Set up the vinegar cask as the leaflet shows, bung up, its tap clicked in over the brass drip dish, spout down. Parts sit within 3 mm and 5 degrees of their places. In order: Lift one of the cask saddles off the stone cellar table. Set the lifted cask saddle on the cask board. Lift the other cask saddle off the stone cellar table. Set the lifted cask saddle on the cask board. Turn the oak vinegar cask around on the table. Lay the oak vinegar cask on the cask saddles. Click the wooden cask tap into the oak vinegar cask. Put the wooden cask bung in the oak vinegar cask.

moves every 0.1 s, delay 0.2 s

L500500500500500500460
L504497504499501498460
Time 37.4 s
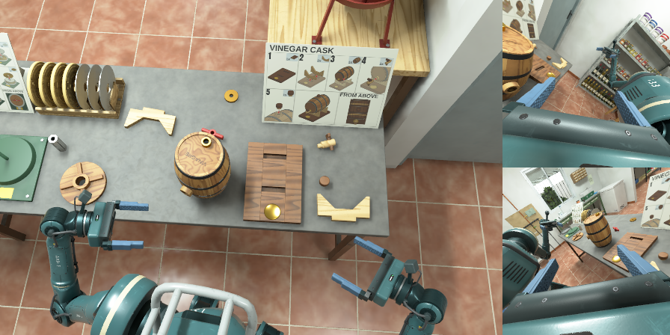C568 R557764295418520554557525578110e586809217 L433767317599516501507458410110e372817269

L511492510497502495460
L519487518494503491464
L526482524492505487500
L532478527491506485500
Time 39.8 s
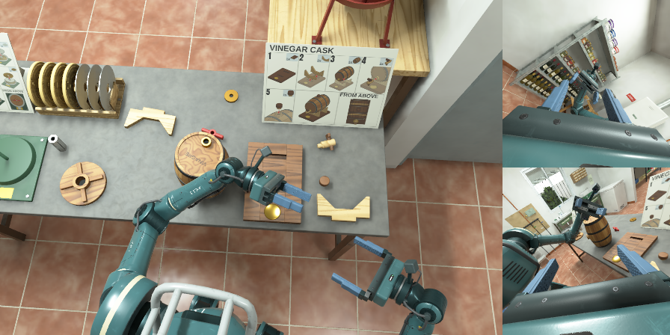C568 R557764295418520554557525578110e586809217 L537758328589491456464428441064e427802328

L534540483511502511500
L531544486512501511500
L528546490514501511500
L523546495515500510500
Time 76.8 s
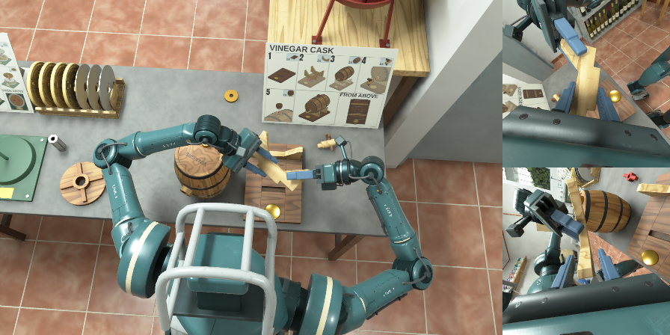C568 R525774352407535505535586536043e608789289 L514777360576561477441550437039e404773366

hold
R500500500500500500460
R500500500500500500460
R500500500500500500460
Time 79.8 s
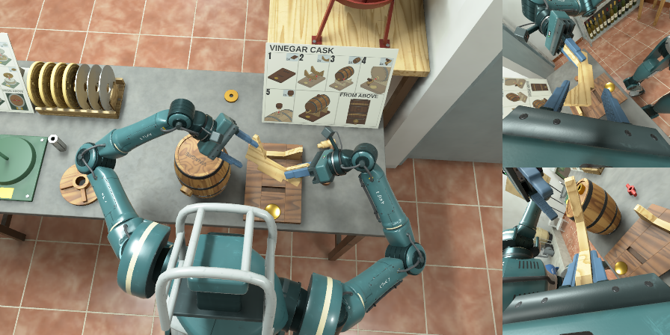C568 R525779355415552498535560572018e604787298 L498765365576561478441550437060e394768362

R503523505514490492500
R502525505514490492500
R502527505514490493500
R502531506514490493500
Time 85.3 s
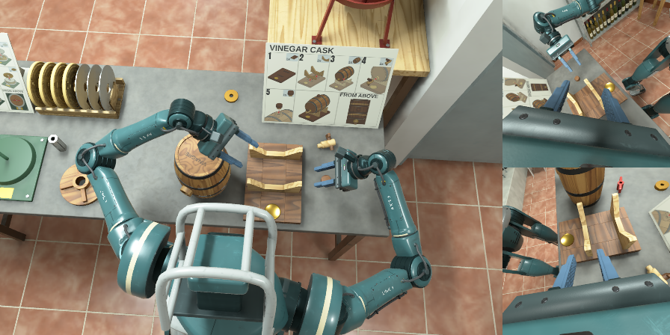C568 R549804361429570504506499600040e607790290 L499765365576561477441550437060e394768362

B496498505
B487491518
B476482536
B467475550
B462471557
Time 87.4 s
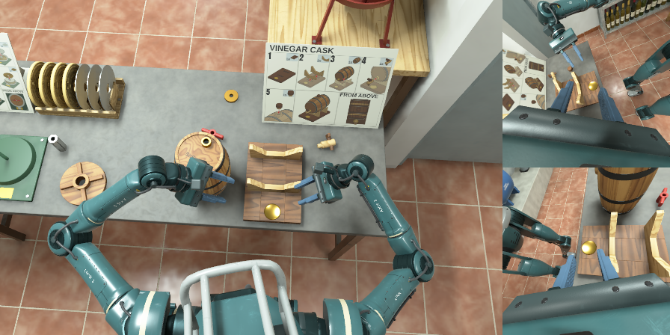C568 R535805347430570486480499598040e609790292 L484765341576564502464545418046e385766309

L494505516493484507500
L494505516493484506500
L494505516493485506500
L494505516494485507500
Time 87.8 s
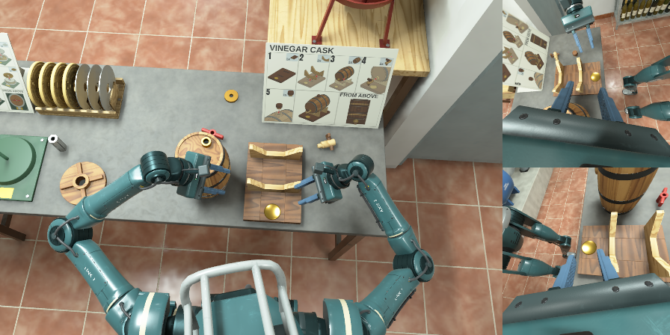C568 R535805347430570486480499598040e609790292 L482767348568572511481532407046e387763310

L494504516494485507500
L494504515493485507500
L494505515493485507500
L494505515493485507500
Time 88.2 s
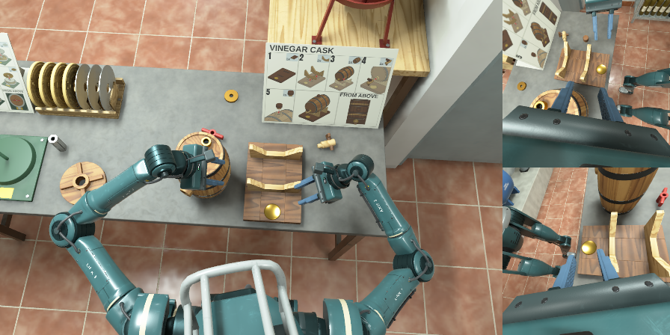C568 R535805347430570486480499598040e609790292 L479770355557580518500521402046e389759313

L493504515493485507500
L493504515494485506500
L494504515494485506500
L494504515493485507500
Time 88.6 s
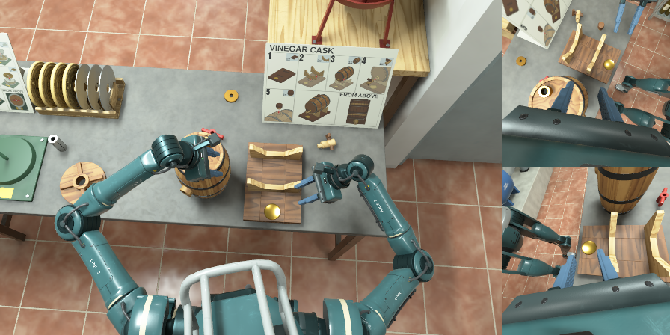C568 R535805347430570486480499598040e609790292 L476772361545587520521511403046e394755316

L494504514493485507500
L494505514493484507500
L494504513493485507500
L493504513493485507500
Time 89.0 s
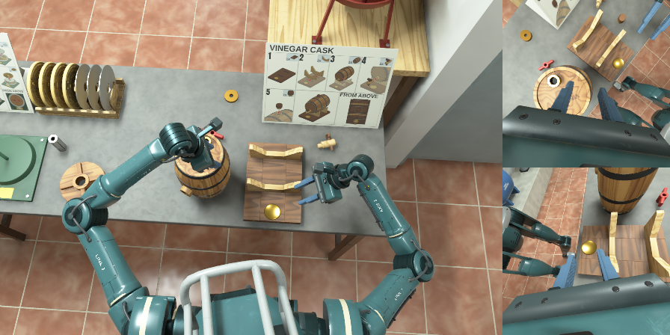C568 R535805347430570486480499598040e609790292 L473774368531593519542504410046e399752320

L494504514494485507500
L494503514494485507500
L494503513493485506500
L494504513493485506500
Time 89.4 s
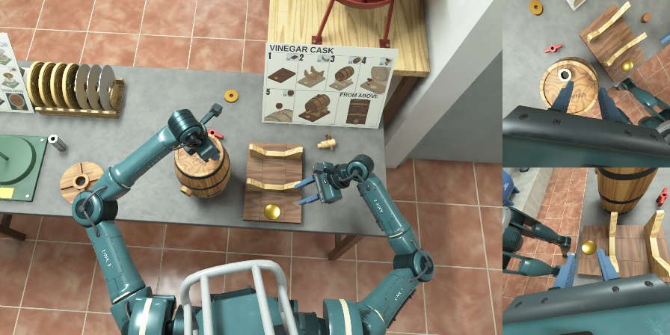C568 R535805347430570486480499598040e609790292 L470775374518597514562500422046e406749323

L494504513493485507500
L495503512494486507500e521489505
L496503510495489505500e517488503
L497501507497493503500e511492501
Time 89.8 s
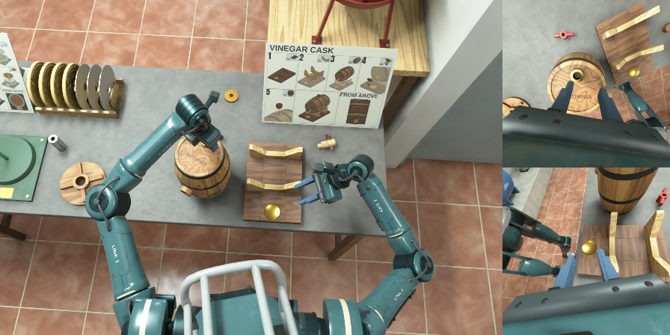C568 R535805347430570486480499598040e609790292 L467777380506600505579498438046e415746326

L498501504499496502500e506496501
hold
L500500501500499500500
hold
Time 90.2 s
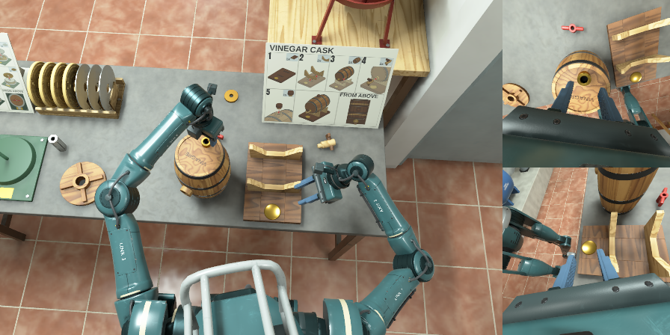C568 R535804347430570486480499598040e609790292 L466778383500600500586500448046e421742327

hold
hold
hold
L499514503
L498527505500499500500
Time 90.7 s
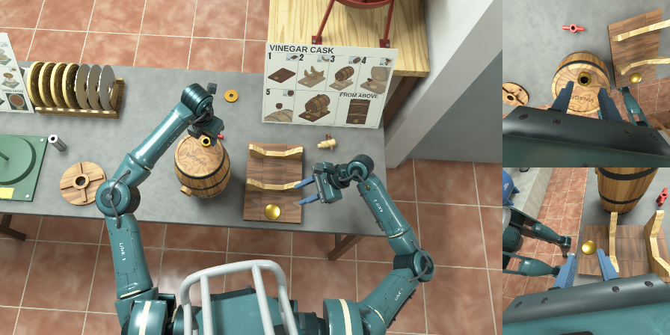C568 R535805347430570486480499598040e609789292 L466778383500600500586500449046e421742327

L498527504
L500519502
L501510500
hold
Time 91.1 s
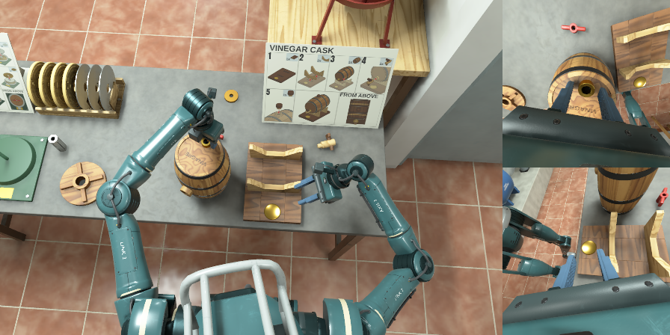C568 R535805347430570486480499598040e609789292 L465787385500600500587500450046e420746327

hold
L500499500500500500460
L500499500500500500460
L500500500500500500460
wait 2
L500500500500500500460
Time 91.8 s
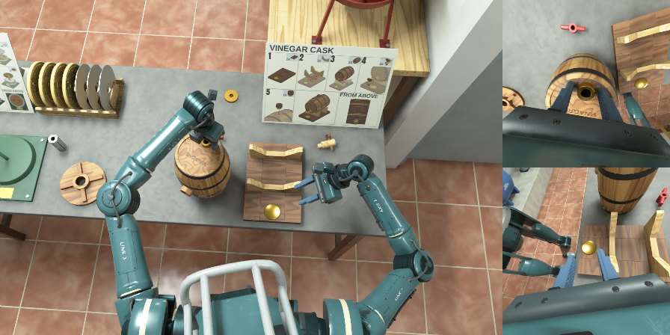C568 R535805347430570486480499598040e609789292 L466789385500600500587500450046e420748328

L500500500500500500465
hold
hold
hold
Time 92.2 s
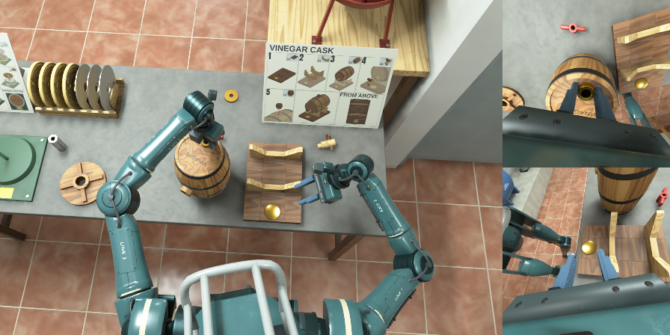C568 R535805347430570486480499598040e609789292 L465789385500600500587500450030e420748328

L501499499500504500500
L502498498500508500500
L504498497500514500500
L505497495500518500500
L506498495500519499500
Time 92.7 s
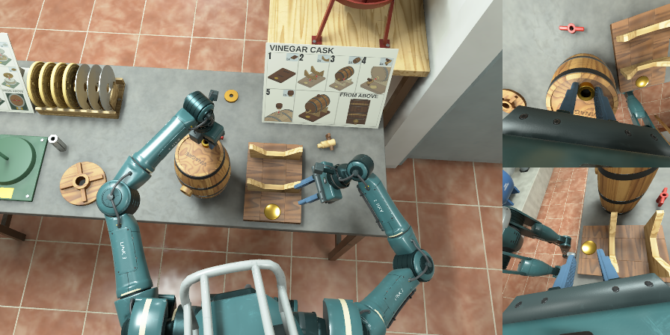C568 R535805347430570486480499598040e609789292 L466789384500600500584500445030e420748328

L505498495500519499500
L504498495500519499500
L504498494499518499500
L503498493499518500500
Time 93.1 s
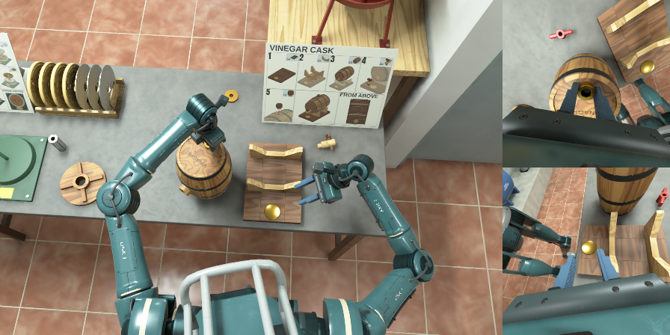C568 R535805347430570486480499598040e609789292 L468789383500600501566500425029e419748328

L503498494499518500500
L502498494499519499500
L503498494499519499500
L502498494499518499500
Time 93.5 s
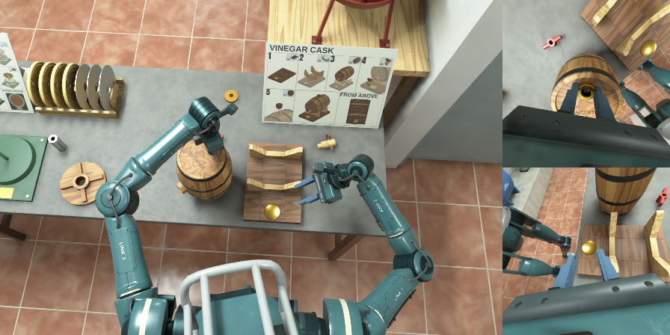C568 R535805347430570486480499598040e609789292 L469789380500600500543501410029e419748327

L502498493499518499500
L501498493499518499500
L501498493499519499500
L501498493499519499500
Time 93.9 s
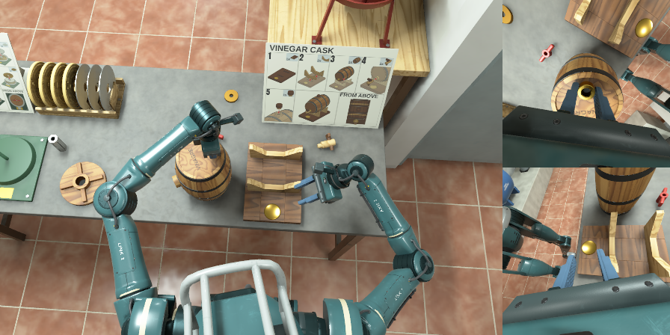C568 R535805347430570486480499598040e609789292 L470789378500600501516501401029e417748327

L500498493499519500500
L499498494499519500500
L499498494499518500500
L499498493499518500500
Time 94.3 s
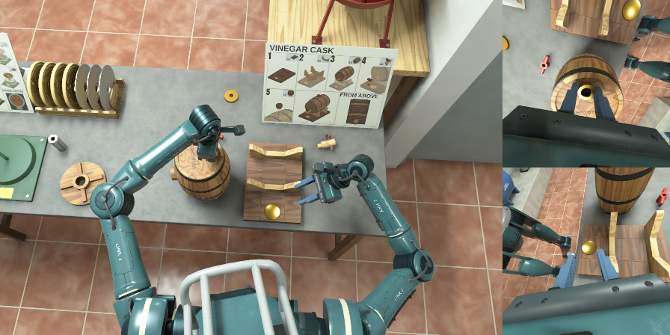C568 R535805347430570486480499598040e609789292 L470789375500600501487501401029e415749327

L498498493499519500500
L497498493498519500500
L497498494498518500500
L497498494499518500500
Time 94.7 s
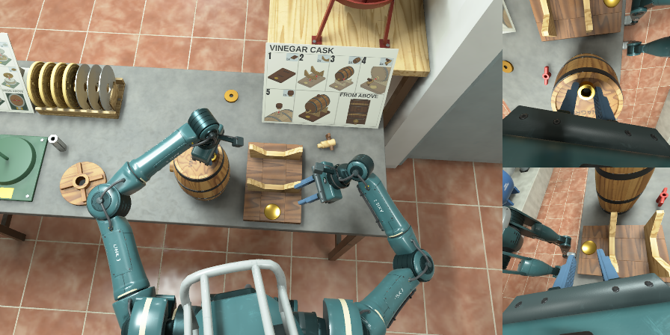C568 R535805347430570486480499598040e609789292 L470789372501600501460501408029e413749326

L497498494499518501500
L496498494499518501500
L495498494499519500500
L495498495499518500500
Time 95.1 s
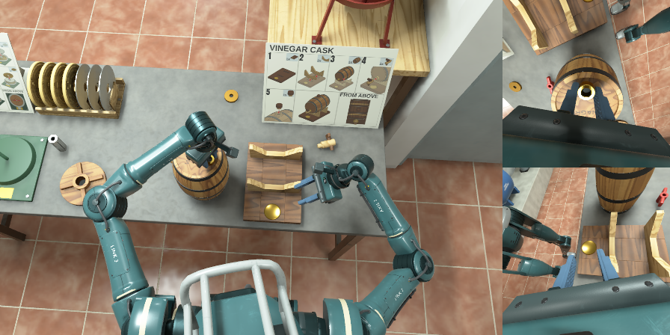C568 R535805347430570486480499598040e609789292 L468789370501600500436501423029e411750325

L495498496499518501500
L495498496499518501500
L494498496499518501500
L494498496499519501500
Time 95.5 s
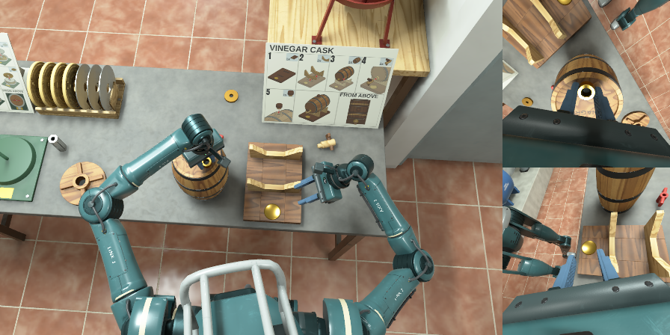C568 R535805347430570486480499598040e609789292 L466789368501600500417501444029e408751324

L494498497499519501500
L494498498499519501500
L494498498499518501500e495491496
L494498498499518501500e496487496
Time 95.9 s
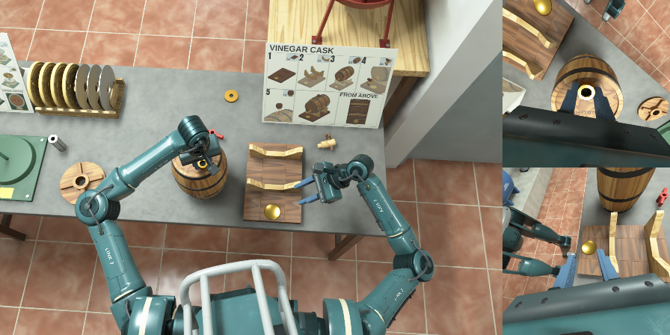C568 R535805347430570486480499598040e609789292 L464789367501600499405501469029e406751323

L494498498500519501500e495492496
L494498499500519500500
L494498500500518500500
L494498501500518500500
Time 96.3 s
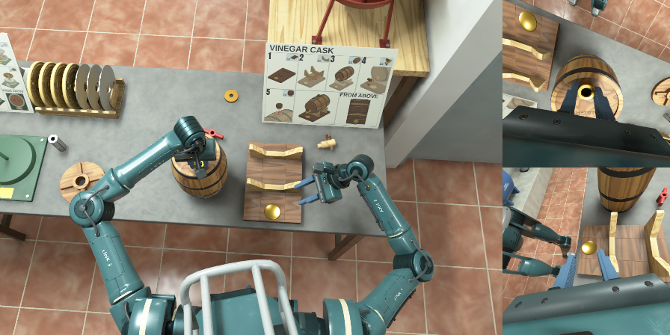C568 R535805347430570486480499598040e609790292 L461789366500600499400500497029e404748322

L494498501500519500500
L494498501499518500500
L495498501499517500500
L496498501500515500500
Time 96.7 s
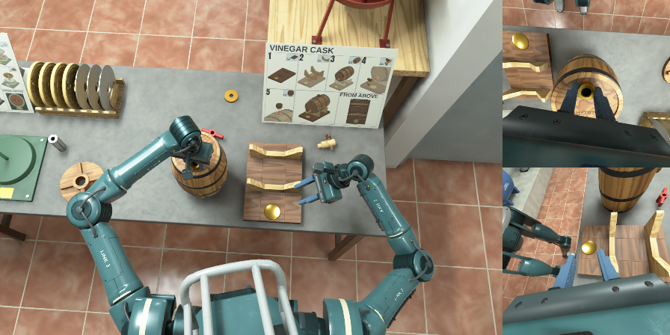C568 R535805347430570486480499598040e609790292 L458789367500600499403500525029e402749321

L497498501500511500517
L499498501500506500500
hold
hold
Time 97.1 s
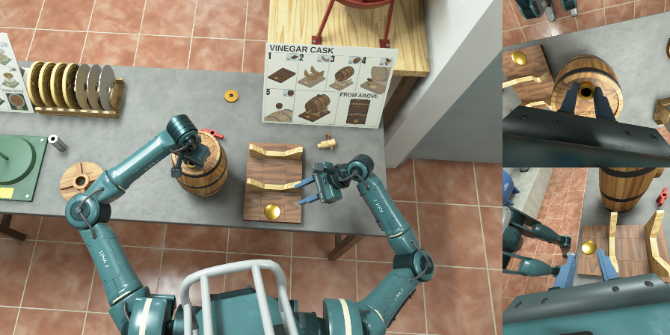C568 R535805347430570486480499598040e609790292 L456789367500600499411500545031e402749320

L499500500
L499494500
L500487500
L501481500
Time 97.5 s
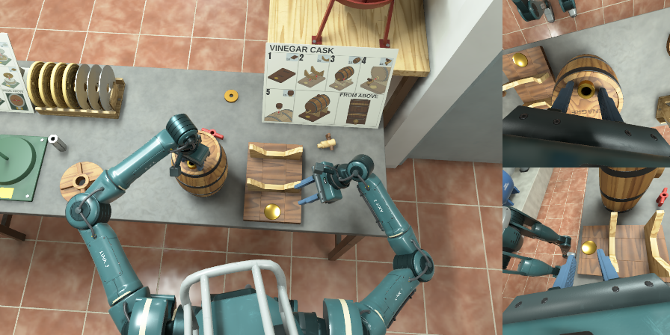C568 R535805347430570486480499598040e609790292 L456788368500600499412500547046e402749320

L500480499e503485499
L500484499e501484497
L500489500e502487498
L500494501
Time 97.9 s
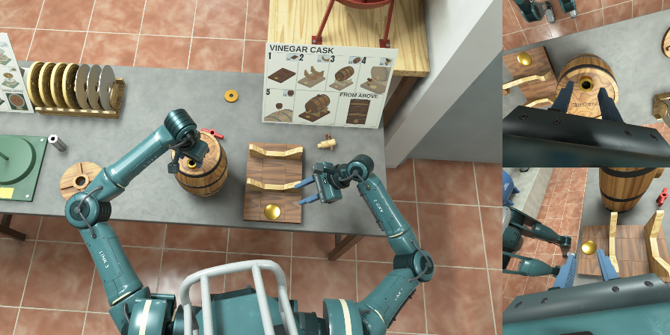C568 R535805347430570486480499598040e609789292 L456781367500600499412500547046e403745320

L500496500
hold
hold
hold
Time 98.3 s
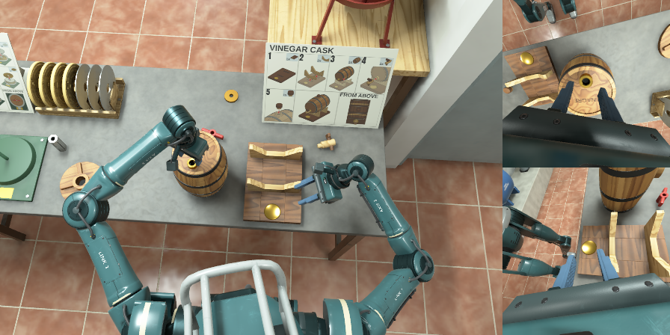C568 R535805347430570486480499598040e609790292 L456777367500600499411500547046e403741320

R492505506500502500540 L498492502500496499540
R483510513500505499540 L496482503500492497540
R474516520500508499540 L494472504500488495540
R467520525500510499540 L492466505500485493540
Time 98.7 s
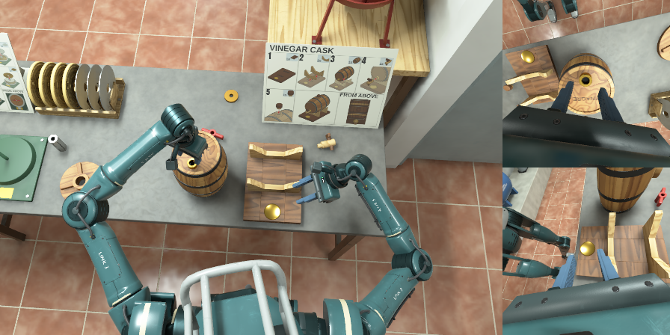C568 R532806349430570488482499598045e608790293 L456775368501600499410501543051e403741320

R462521526499511499540 L491464506500483493540e497480491
R460520525500511499540 L491467506500482493536e498479491
R459519522501511499534 L492472505500482493500e498487493
R457517520500511500500 L492478505499483493500e498493496
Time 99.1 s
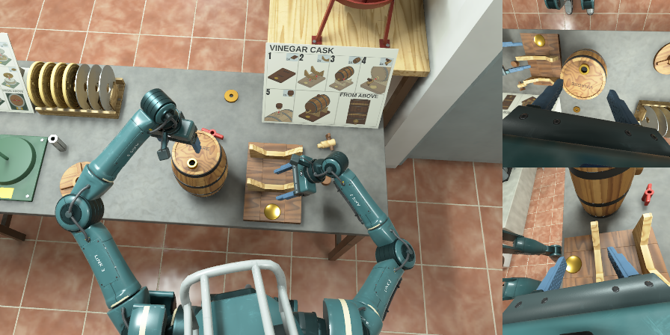C568 R517814359430572497497501600081e599794300 L452760370511599501403511521087e402735317

R456515518500511501500 L491484506497484492500
R457514515501510501500 L491489506497484492500
R466511511501508501500 L492494505496483493500
R477506507501506500500 L492497505496483493500
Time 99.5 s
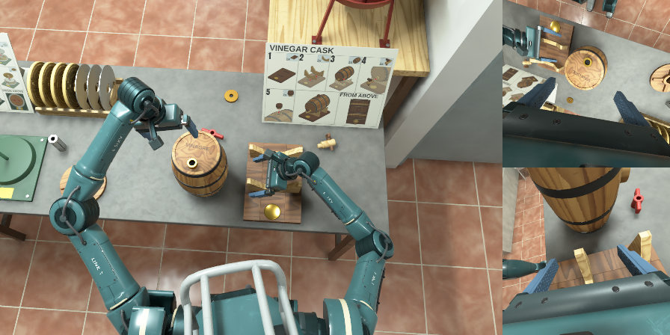C568 R498822368430571508512501599110e586797306 L448751373523597502403523494110e401731315

R488503504 L492502505495484492500
R493502502 L491506505494484492500
R497501501500501501500 L491510506493485493500
L492513505492485493500
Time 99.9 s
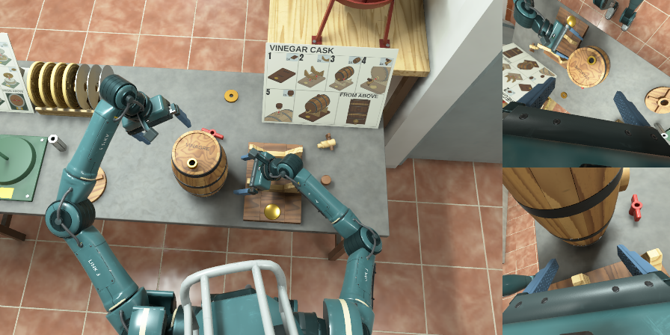C568 R489824370431571514519500598110e579799309 L444751375534594502411533468110e398733314

L492516505492485493500
L491520505492485493500
L491525505491485493500
L491528505490486493500
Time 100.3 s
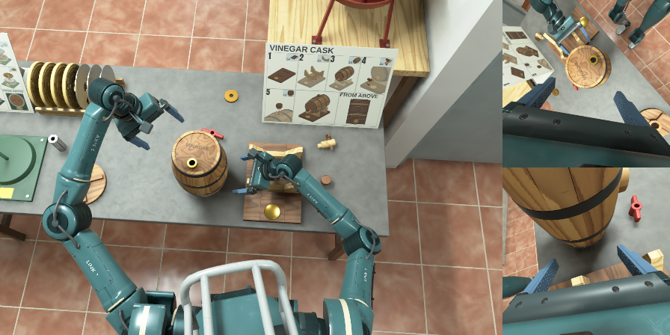C568 R489824370431570514520500598110e578799309 L441757377544590500425537445110e395737313

L491532504489486493500
L491535504488487494500e493516498
L491541505488487494500e494517499
L492546505488488495500
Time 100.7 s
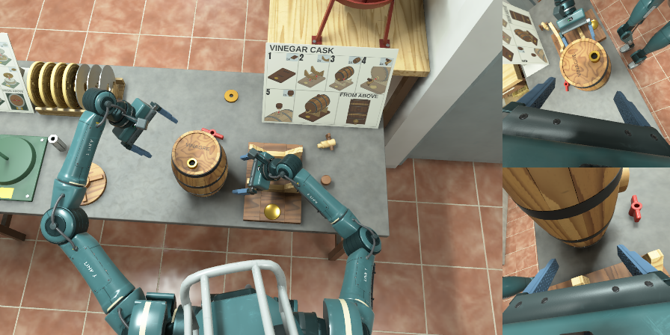C568 R489824370431570514520500598110e579799309 L436770379553585497443533425110e390745312

L491550504487489495500
L491550504488489495500
L492551504489490496500
L493551503489491497500
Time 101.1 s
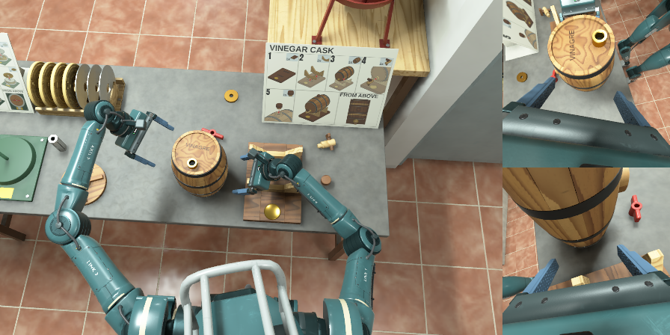C568 R489824370431570514520500598110e579799309 L432791381561579491461521410110e389754312

L494553503488492497500
L494550504489492497500
L495538503492494498500
L497525501495496498500
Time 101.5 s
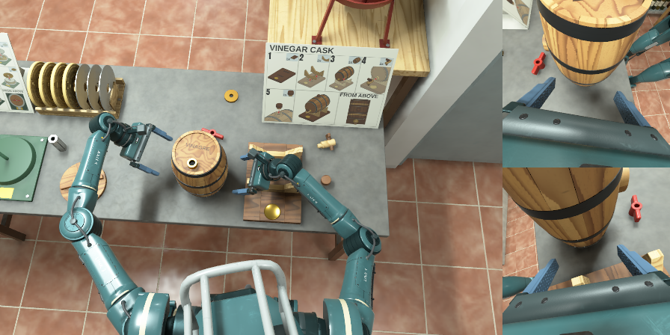C568 R489824370431571514520500598110e579799309 L429814382567573487474506404110e392765315

L499513501498497499500
L499508501
hold
L500501500499500500500
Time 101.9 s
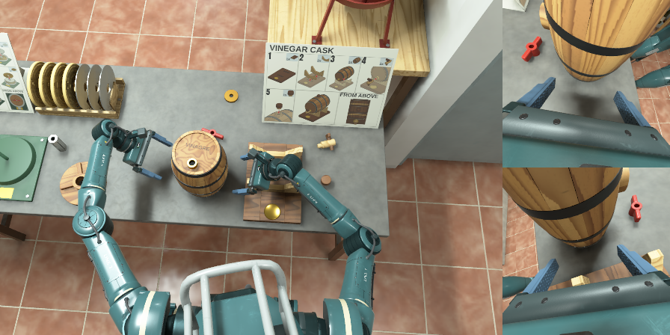C568 R489824370431571514520500598110e579799309 L428824383569571486480500402110e397772317

hold
hold
hold
R492500500 L507501499
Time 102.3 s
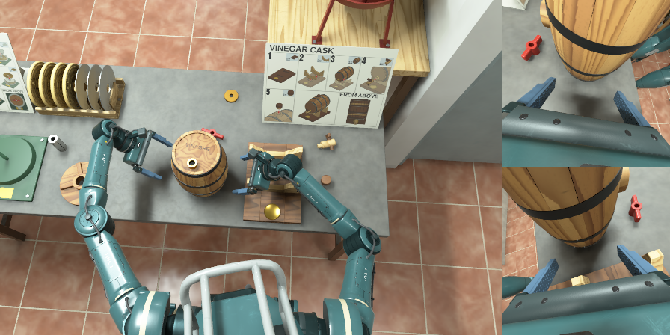C568 R489824370431570514520500598110e579799309 L428824383569571486480500402110e398772318

R485500501 L514502498
R478499502500500499500 L520502497
R476499503 L523502496
R479499502 L520501496
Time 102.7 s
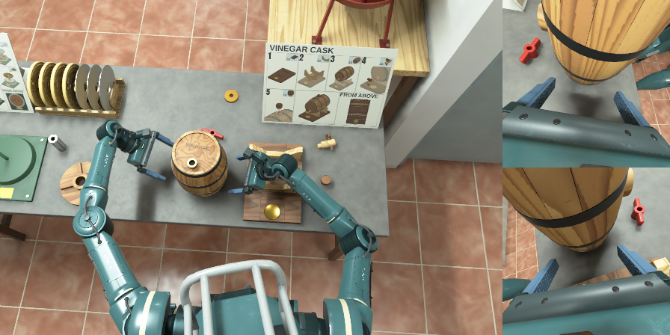C568 R485824371431571514520500598110e576799310 L432825382569571486480500402110e397772317

R486500502 L514500497
R488500502 L512500497501500500500
R489500502 L511500498
R488500502 L512500498
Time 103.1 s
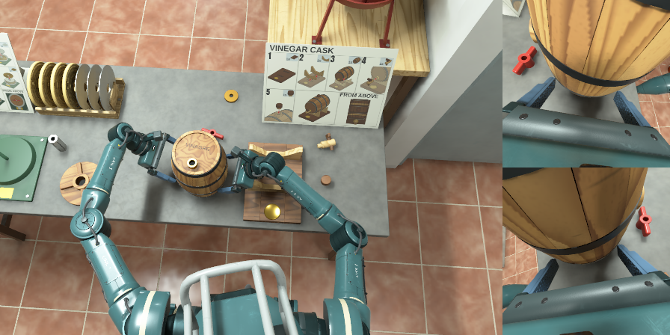C568 R477824372431571514520500598110e569798313 L439825381569571486480500402110e395773316

hold
hold
R488497502 L513497498
R487494502 L513494498
R487487502501500503500 L513487498
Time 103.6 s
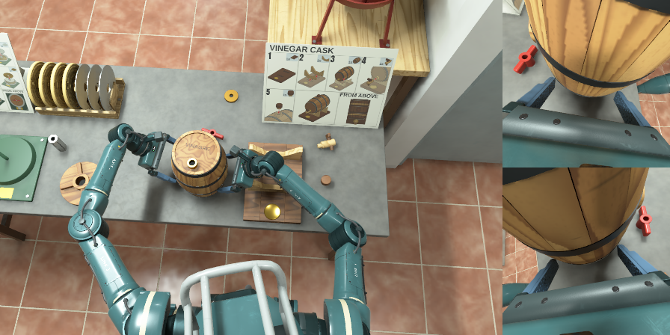C568 R477824372432572513520500598110e568797313 L439825381568572487481500402110e394772315

R488477501 L514477497
R490460500503500504500 L516463497501502497500
R492448501505500504500 L518453497503502496500
R496446503511500503500 L522450498508501495500e489482493
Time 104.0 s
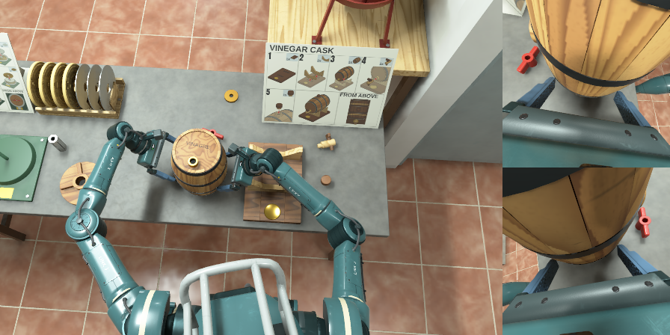C568 R476822373433574512519501598110e567795315 L439822381567573488482500402110e393770315

R501450504516499502500 L527453499514501495500e486482490
R506458505518499502500 L532461499516501494500
R508464506519498502500 L534467500517502494500
R511472506520498502500 L537474500518502494500
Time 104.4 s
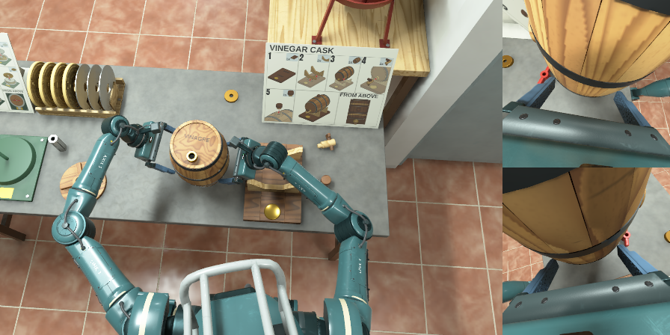C568 R480803374435573521518488598110e572787317 L442804382568573498483513402110e388762311

R513478505520498502500 L539480499518502494500
R516483505520497502500 L542485499518502494500
R517485505520497502500 L543488499518503494500
R518489504520497502500 L544491499518503495500
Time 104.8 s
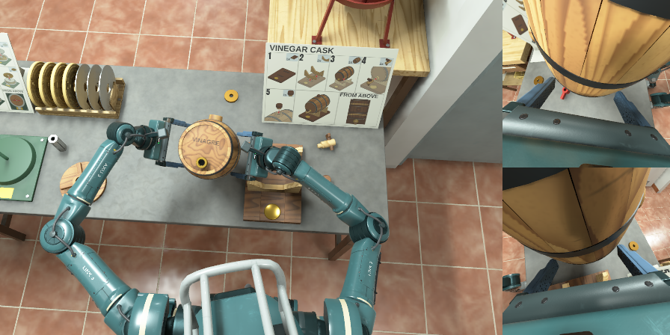C568 R490794377437567539515461591110e582785315 L452794385570569519486539409110e383761307

R519490504520496501500e520512483 L545494498518503495500
R520492504520496501500e520511481 L546496498518503495500
R519493503519496501500 L545497497518503496500
R520494503520496501500 L545498497518502496500
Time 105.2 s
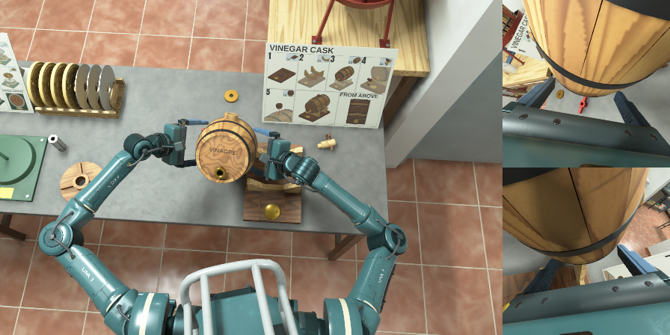C568 R503791380438556555511437577110e594788307 L465791387572558538489564424110e382763306

R519495502519496501500 L544499497518502497500
R516495502518496500500 L541498497517503497500
R513494502517496500500 L538497496516503497500
R511494501517496500500 L537497495516503497500e515527510
